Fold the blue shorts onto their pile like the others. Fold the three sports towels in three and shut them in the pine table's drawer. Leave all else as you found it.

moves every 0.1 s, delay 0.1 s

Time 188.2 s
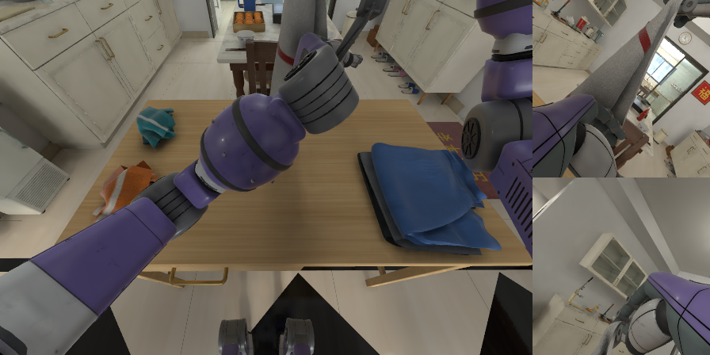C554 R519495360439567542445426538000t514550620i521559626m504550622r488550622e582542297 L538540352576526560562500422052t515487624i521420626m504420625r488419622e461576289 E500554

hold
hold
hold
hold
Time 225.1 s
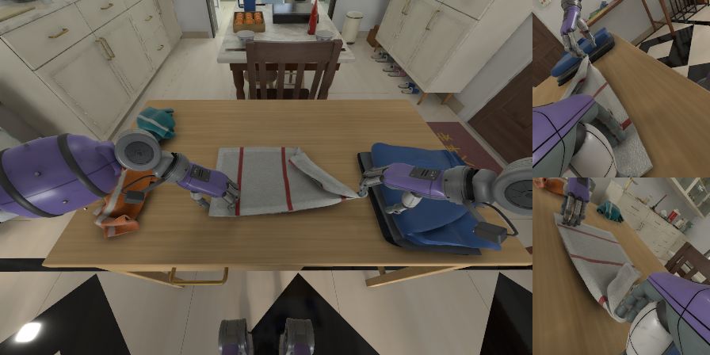C554 R569601306492599508429489570054t515513624i521582625m504582625r488582622e628529229 L470612308501600501400501500047t515484624i521422625m504422625r487422622e390555264 E500554

R503494499499500499500t500498500i500501500m500502500r500501500
R503495499
R503495499499500499500r500501500 Li499500500
R503495499
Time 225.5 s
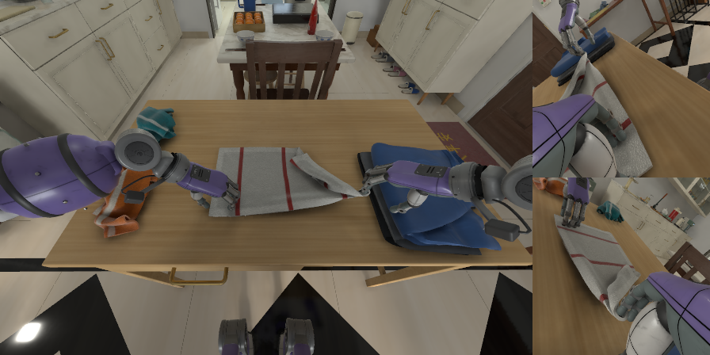C554 R570598305493600507429490570058t515511624i521584626m504584625r488583622e628528227 L470612308501600501400501500047t515484624i521422625m504422625r487422622e390555264 E500554

R503495499499500499500t500499500i499499499r500501500
R503495499499500499500m500501501 Lm500499500
R503495499499500499500m501500501
R503495499499500499500t501499500m501500501r500501500 Li501501500
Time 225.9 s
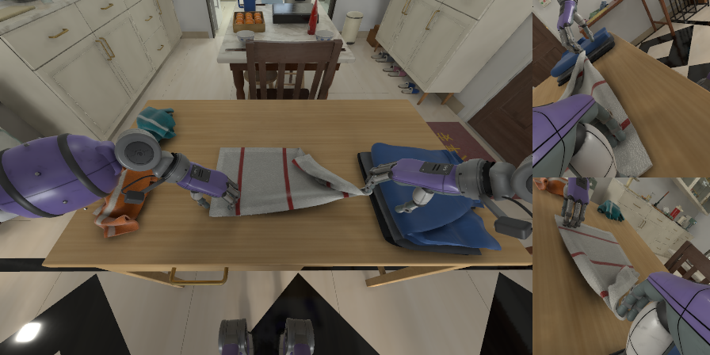C554 R571596305494600505429492570059t514511624i521584625m504585625r488583622e628528226 L470612308501600501400501500047t515484624i520422625m504422625r487422622e390555264 E500554

R503495499499500499500m500499500
R502495499499500499500
R502494499499500499500e500502498
R503495499499500499500t500499500i500501500r500501500e501503497
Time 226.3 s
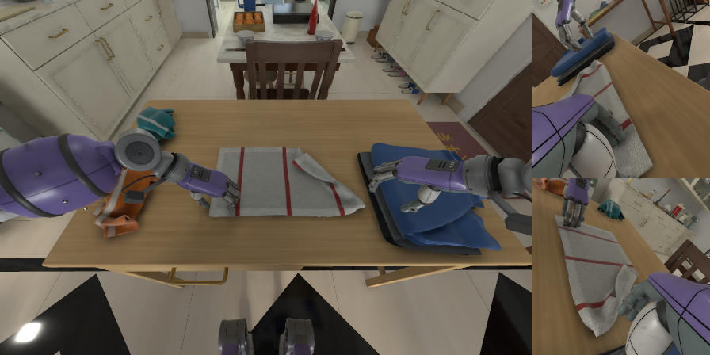C554 R572594304496600504429494570059t515510624i521584625m504585626r488584622e628527225 L470612308501600501400501500047t515484624i521422625m504422625r487422622e390555264 E500554

R503495499499500499500
R503495499499500499500 Lm499499500
R503496499498500499500
R503495499t500499500m500501499r500501500
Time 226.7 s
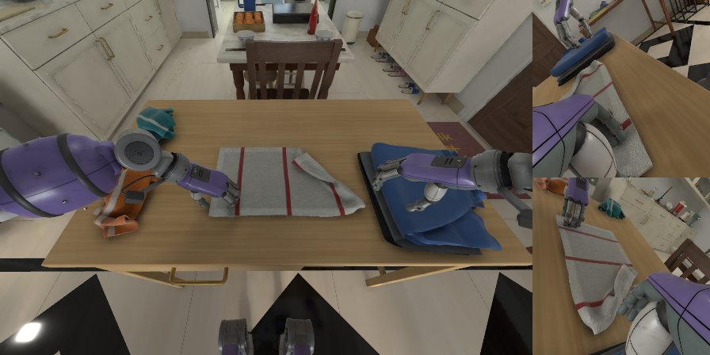C554 R573592304497600503429496570060t515509624i521584625m504584626r488585622e628527224 L470612308501600501400501499047t515484624i521422625m504422625r487422622e390555264 E500554

R503495500499500499500 Lm500499501
R504495499499500499500i500501501
R504495500499500499500
R504496500499500499500
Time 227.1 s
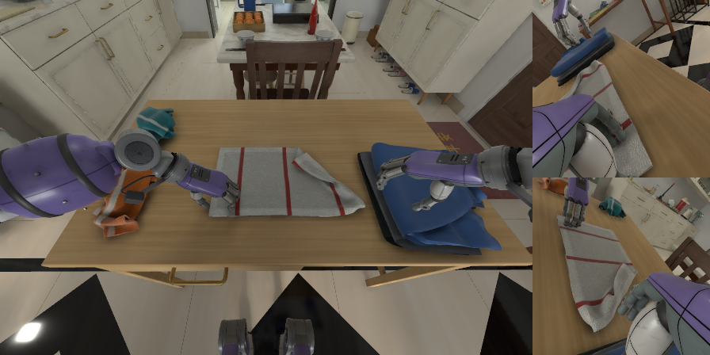C554 R575590303498600501429498570061t515509624i521585625m504585625r488586622e628527224 L470612308501600501400501500047t515484624i521422625m504422625r487422622e390555264 E500554

R503497500499500499500
hold
R500499500
Li500501501
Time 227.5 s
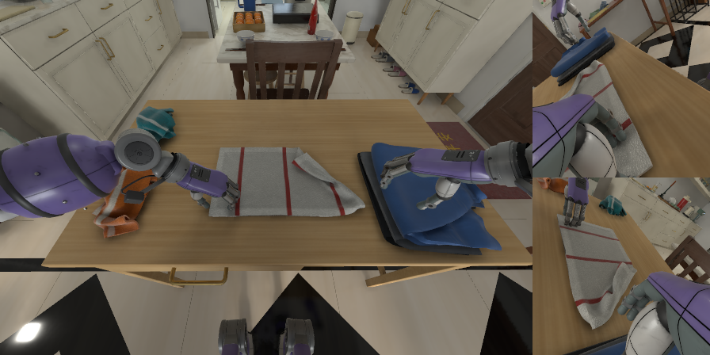C554 R576588303500600500429500570062t515509624i521585626m504585625r488586622e628527223 L470612308501600501400501500047t515484624i521422625m504422625r487422622e390555264 E500554

R500500500
R499500501t500501500i500498499m500499500r500499500
R495500505500501500500t500505500i500499500 Lm501498500
R489501510500502500500t500513499i500495500m500496500r500496500
R482501516500503499500t500501500i500499500m500499500 Li500500499
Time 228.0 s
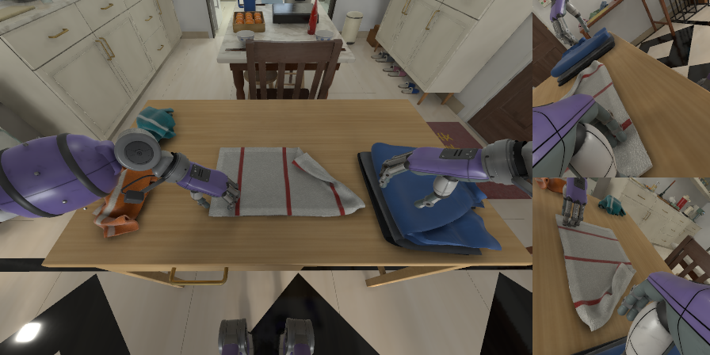C554 R575588304500600500429500571058t515511624i521584625m504585625r488585622e628527224 L470612308501600501400501499047t515484624i521423626m504422625r487422622e390555264 E500554

R478502521500503499500t501512499i500491499m500495500r500494500
R476502523500504500500t500499501i500498500m500498501r500498500
R477503522500504500500t500503500i500495500m500495500r500495500 Lm500500501
R476503521500504500500i501497500m500495500r500495500
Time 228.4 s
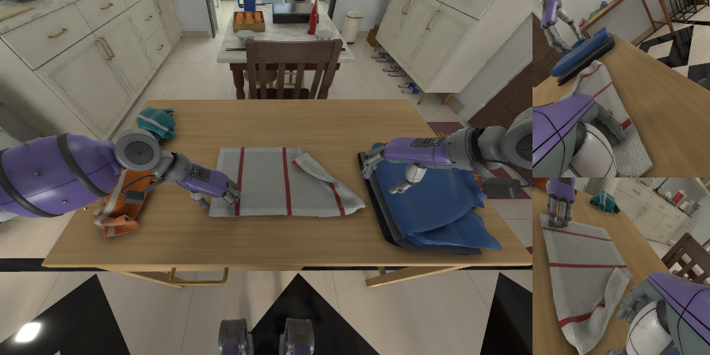C554 R566589312500600499433501574045t516519624i520578625m504581625r488580622e628531236 L470612308501600501400501500047t515484624i521422625m505421625r487422622e390555264 E500554

R476504522501503500500t500503500i501495500m500495500r500495500 Li499500500m499500501
R476504522501504500500t500503500i500495500m500495500r500495500
R477505522501504500500t500504500i500496500m500495500r500494500
R477505522500504500500t500504500i500496500m500495500r500494500
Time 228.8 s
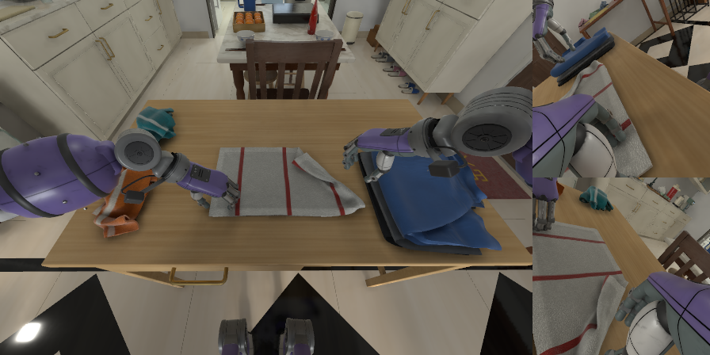C554 R556591321500600500437500578038t515521624i521573625m504574625r488574622e625535249 L470612308501600501400501500047t515484624i520422625m504422626r487422622e390555264 E500554

R476506522500504500500i500496500m500495500r500494500e487507531
R476506523501504500500t500504500i500496500m500495500r500496500
R475507523501504500500t500504500i500496500m500495500r500494500 Li501500501m500501500
R473510525500504500500t500504500i500496500m500495500
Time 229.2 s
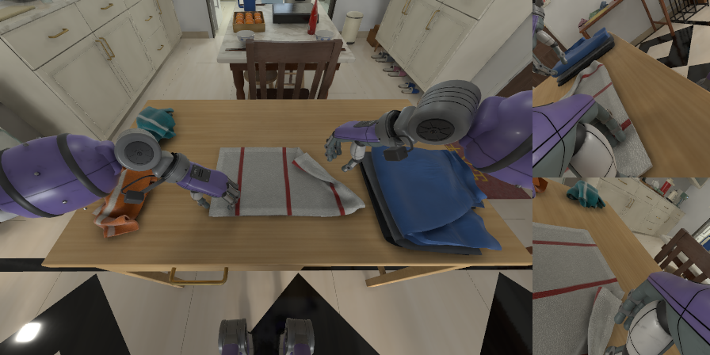C554 R546593330500600500442500581028t515525624i521568625m504568625r488567622e619539262 L470612308501600501400501500047t515484624i520422625m504422626r487422622e390555264 E500554

R472512526500504500500t500504500i500496500m500495500r500494500
R473515525500505500500t499504500i500496500m500495500
R477519521501505500500t499505500i500496500m500495500r500496500
R485524514501504500500t500504500i500495500m500495500
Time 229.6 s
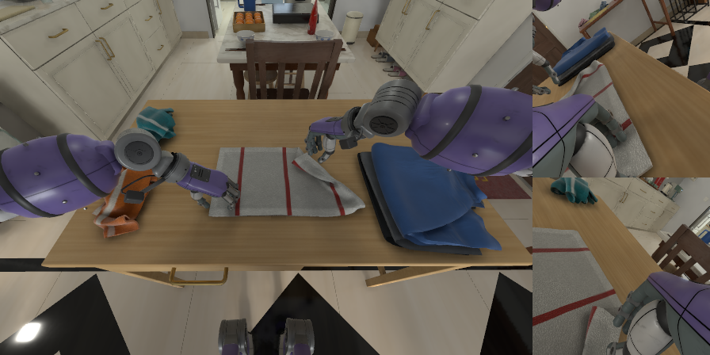C554 R535598340500600499447501585018t515530624i521563625m504562625r488561622e610544274 L470612308501600501400501500046t515484624i521423626m504422625r487422622e390555264 E500554

R491529508t500505500i500495500
R496529504500501500500t501506498i500497499m500498499 Li500500499
R499523502t502518494i499491497m500495498r500497500
R500513501t500504499i500498500m500499500 Lm500500499
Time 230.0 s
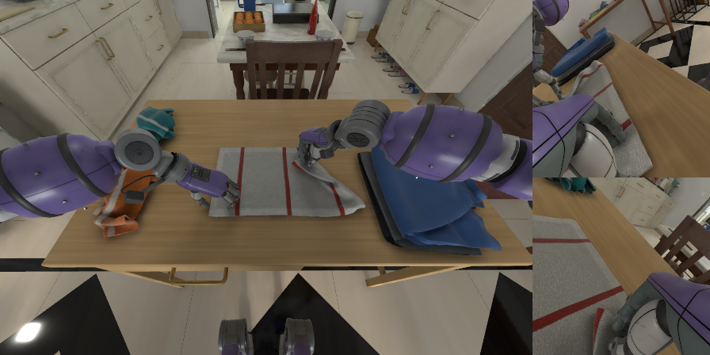C554 R532610344500600499449501586007t516536624i521558625m504558625r488559622e605550278 L470612308501600501400501500046t515484624i521423625m504422625r487422622e390555264 E500554

Rt500508498i500495499m500497500r500495500
Rt501511496i500492497m500496499
Rt501514494i499491496m500496498r500496500
Rt501506497i499495498m500498499 Lm501500501
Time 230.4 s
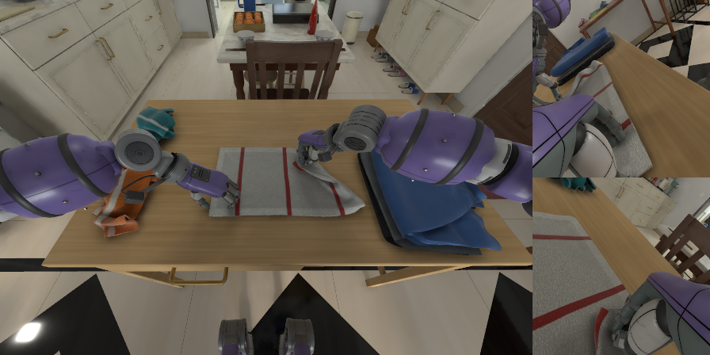C554 R532611344500600500449500586000t515546621i521554624m504554624r488554622e604552278 L470612308501600501400501500047t515484624i521422625m504422624r487422622e390555264 E500554

R502503499500501499500t501501500i500497499m500500501
R506503500500503499500t501497501i500498500m500501501 Li500500501
R511502502499506500500t501496502i500500501m500502501
R516502505499509500500t500496502m500502501r500499500
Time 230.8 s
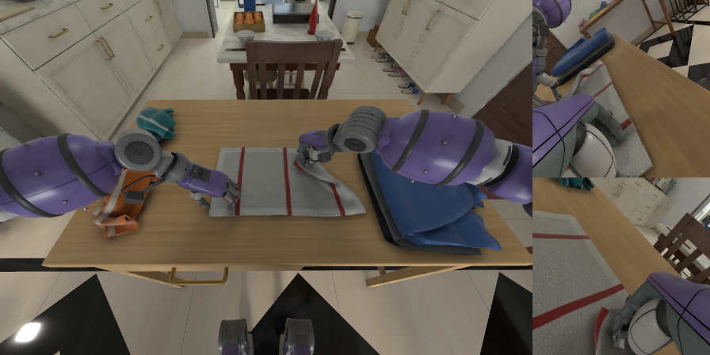C554 R532611344500600501451500587000t515545621i521554624m504553624r488552622e604552278 L470612308501600501400501499047t515484624i521422625m505422625r487422622e390555264 E500554

R519503507500511499500t500496502i500501500
R521503507500511499500t500496501
R521502507499512500500t500496501r500499499 Lm499500500
R521502508499512500500i500502501
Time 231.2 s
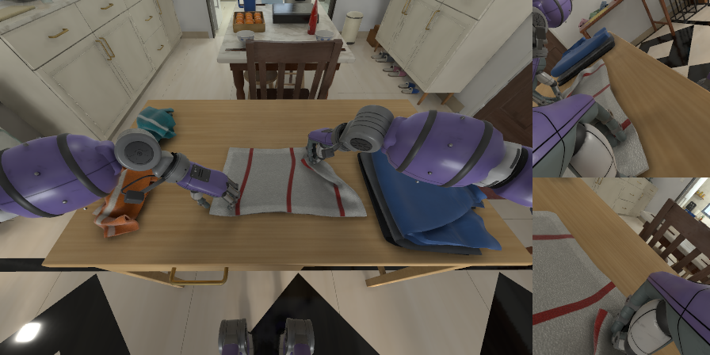C554 R539611347500600500464500593000t515542622i521553624m504554624r488551622e606552277 L470612308501600501400501499047t515484624i521422626m505422625r487422622e390555264 E500554

R520502509500512499500 Li501500500
R520502509500511499500t500496501
R519501510500511499500
R520501511500511499500
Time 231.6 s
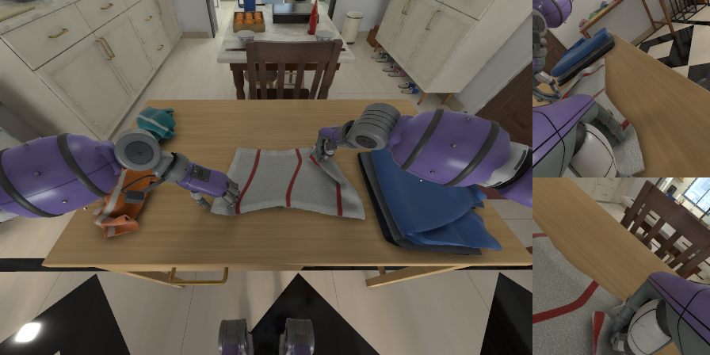C554 R546611350500600500479500598000t516540623i521553624m504554624r488551621e607552275 L470612308501600501400501499047t515484624i521422626m504422625r487422622e390555264 E500554

R519501511500510499500
R518501511500510500500t499498501m500501501
R517500511500510500500t499497501i500504501m500503501r500502501
R516500512500510500500r500508500
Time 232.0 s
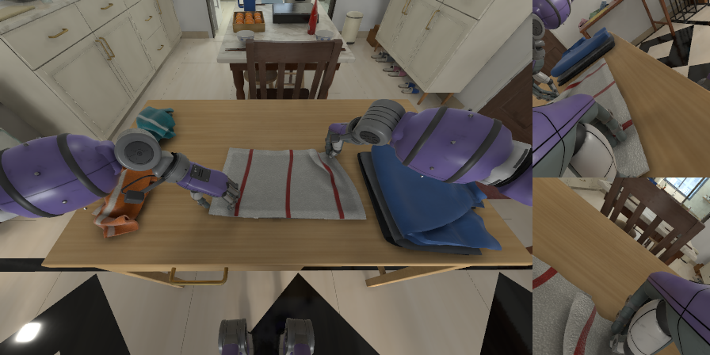C554 R554611354500600500494500600003t515537624i521555625m504555625r488551621e607552275 L470612308501600501400501499047t515484624i521423626m504422625r487422622e390555264 E500554

R498500499500499500500 L500500500500500500500
Rm500501500
hold
Li499500500m500501501
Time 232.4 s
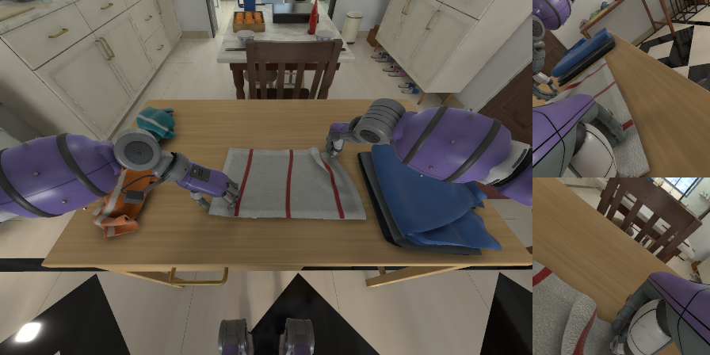C554 R554611355500600500494500600007t515536624i521558625m504558626r488558621e607553275 L470612308501600501400501499046t515484624i522423626m504422625r487422622e390555264 E500554

hold
Li499500499
Lm501500500
Rt500499500i500501500m500501500
R497500499
R494500497t500498500i500502500m500502500r500502500
R492500497m500501500 Li501499501
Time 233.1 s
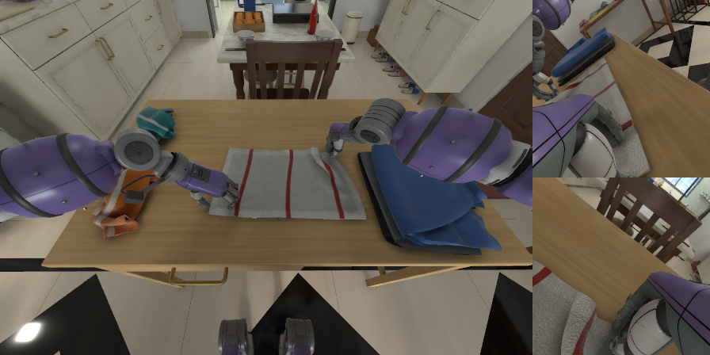C554 R554611355500600500494500600008t515535624i521558625m504558625r488559621e606553275 L470612308501600501400501499046t515484624i521423625m505423626r487422622e390555264 E500554

R493501497 Lm500499499
R495503498
R497505499
Lm499500500
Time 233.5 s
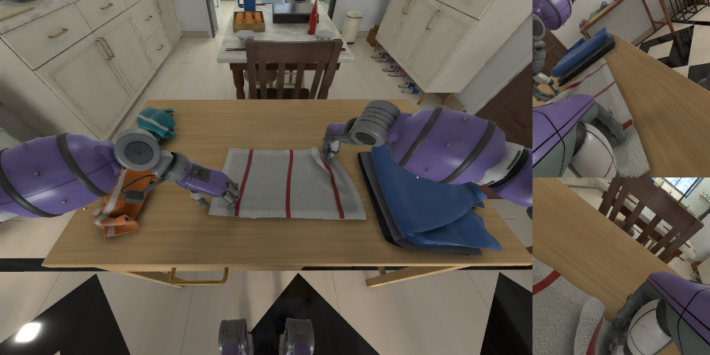C554 R551611353501600500494500600010t515534624i521560625m504559625r488560621e606554276 L470612308501600501400501499047t515484624i521422626m505422625r487422622e390555264 E500554

hold
hold
R501502500
R504502501t501500500 L500501500i500501500
R508502502 L500502500
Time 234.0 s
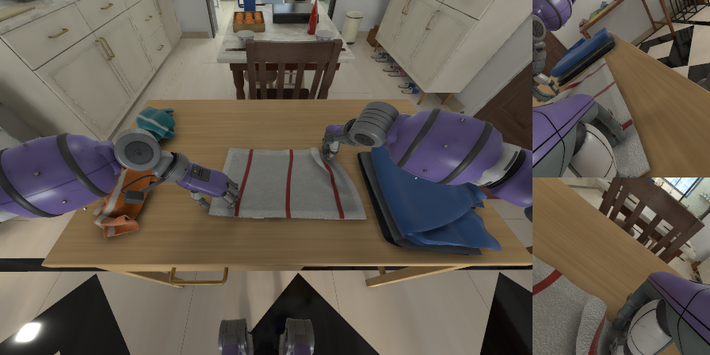C554 R551612353500600500494500600010t514534624i521559625m504559625r488560621e605554276 L470612308501600501400501499047t515484624i521422626m504422625r487422622e390555264 E500554

R512502502t501501501m500501500 Lm501500501
R514502503
R515502503i501501501 Li499500500
R516502503t499500500
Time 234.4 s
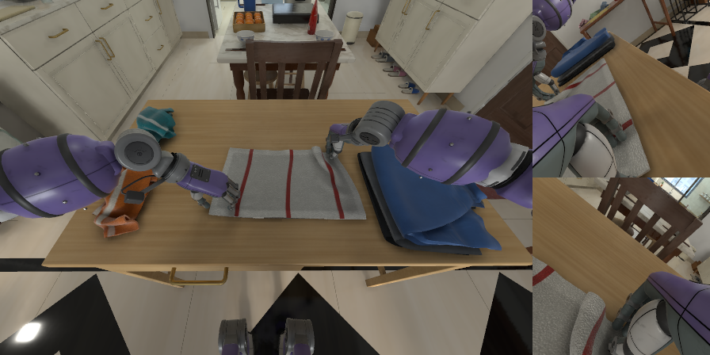C554 R554612354500600500494500600010t516535625i521559625m504559625r488560621e607553275 L470612308501600501400501500046t515484624i521422625m504422625r487422622e390555264 E500554

R516503503i501500500
R516503503t498499500 L500502500
R516502503
R514502503t498498500
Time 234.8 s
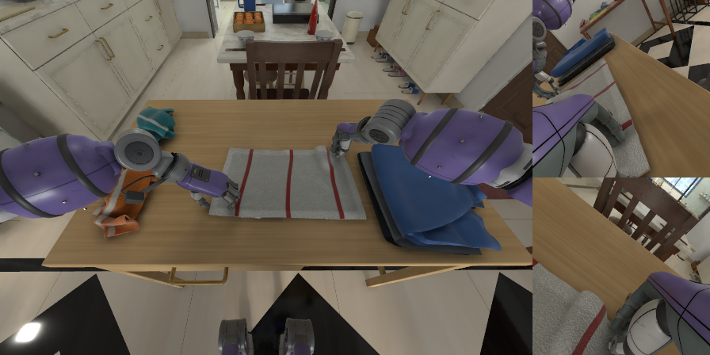C554 R560612356500600500494500600009t516535625i522559625m504560625r488560621e609552273 L470612308501600501400501500046t515484624i520422625m504422626r487422622e390555264 E500554

R512502503i499501500 Lm499499500
R508502502 Li501500500
R505502501
Rt498499500
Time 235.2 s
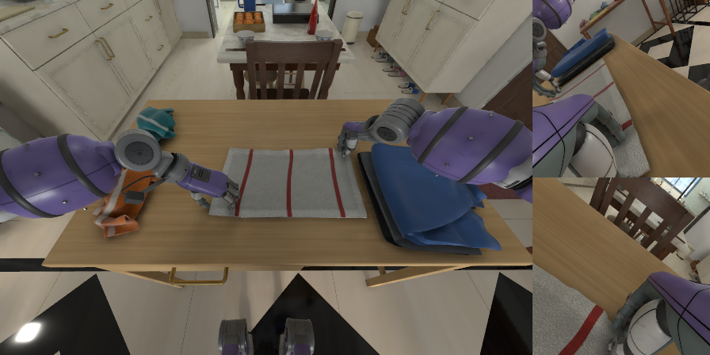C554 R564612357500600500494500600010t515534625i521559625m504560625r488560621e610552272 L470612308501600501400501500046t515484624i520423625m504422625r487422622e390555264 E500554

hold
Rm499500501
R500495500t499498500i500502501m499501501
R499484500
R495476500500497500500t499496500i500503500m500503500r500502500 Lm500499500
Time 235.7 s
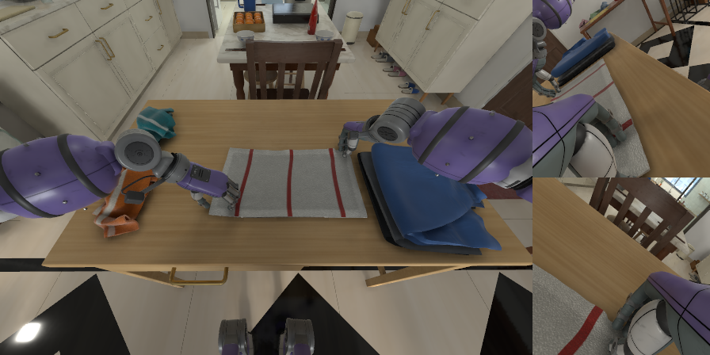C554 R564611357500600500494500600011t514534624i521560625m503560626r488560621e610552272 L470612308501600501400501499046t515484624i521423625m504422625r487422622e390555264 E500554

R489475500500491500500t501498500i500501500
R482478500500486500500t501498500i500502500m501503500r500504500
R475481500500483500500i500502500m501502500
R467483500500480500500t500497500i500503500m500503500r500504500
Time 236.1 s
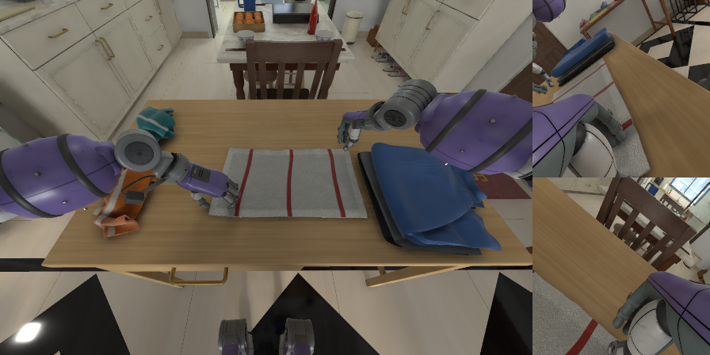C554 R561602356501600500484500599017t514531624i521563626m504563626r488563621e610548273 L470612308501600501400501499046t515484624i521423625m504422625r487422622e390555264 E500554

R462487499499480500500t500498500 Li500499500m501499501
R458489499499480501500t500497500i500503500m500503500r500503500e486496517
R456491499500480501500t500498500
R455492500500480500500t500496500i500503500m500503500r500503500
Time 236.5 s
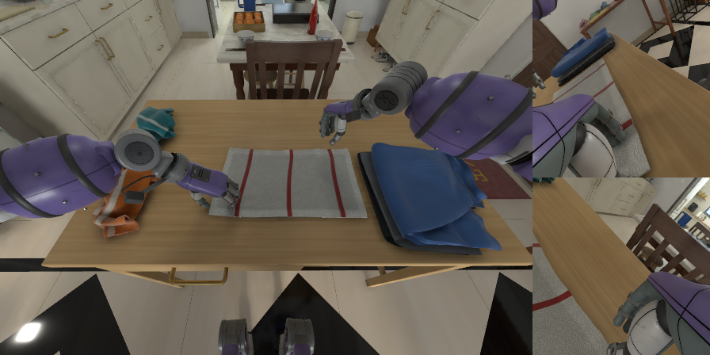C554 R546596356500600499457501590022t515528624i521566626m504566626r488567621e606547278 L470612308501600501400501499047t515484624i521422625m504422625r487422622e390555264 E500554

R455495499500481500500i500503500m500503500
R456496500500480500500t501497500i500503500m500503500r500503500
R457499500500480501500t501498500i500503500m500503500
R459501500500480501500t500497500i500503500m500503500r500503500 Lm499500500
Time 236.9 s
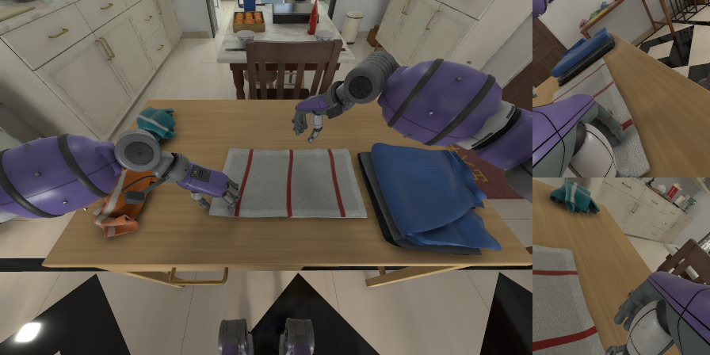C554 R530594356500600500437500577029t514525624i521569626m504569626r488569621e597548286 L470612308501600501400501499047t515484624i521422625m505422625r487422622e390555264 E500554

R460502500500480500500e472500518
R459503501500480500500t500496500i500503500m500503500r500503500 Li499499500
R459504501500481500500
R458505501500481500500t500497500i500503500m500503500r500503500
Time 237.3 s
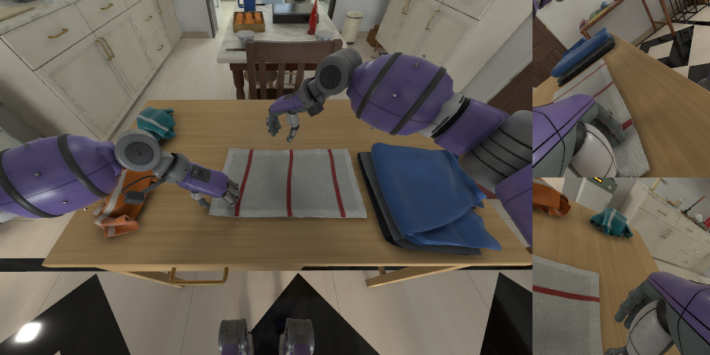C554 R511594356500600500415501553035t515522624i521572626m504572626r488573621e585548294 L470612308501600501400501500046t515484624i521422625m504422625r487422622e390555264 E500554

R459506501500480500500 Li500499501
R460508502500480500500t500497500i500503500m500503500r500503500 L499502501
R461510502500480501500
R462513501500481501500t500497500r500502500
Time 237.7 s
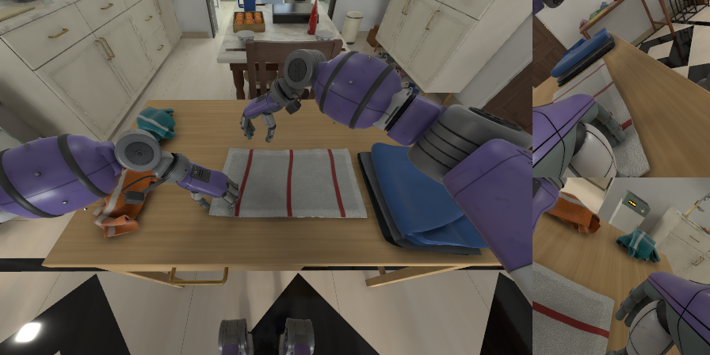C554 R494597356501600499404501528042t515519624i521575626m504575626r488576621e569550300 L470612308501600501400501500046t515484624i521422626m504422625r487422622e390555264 E500554

R464518501500483500500 Lm501499500
R470521501501487500500i500501500m500501500r500501500
R478523501501491500500 Li500499500
R487519501501495500500
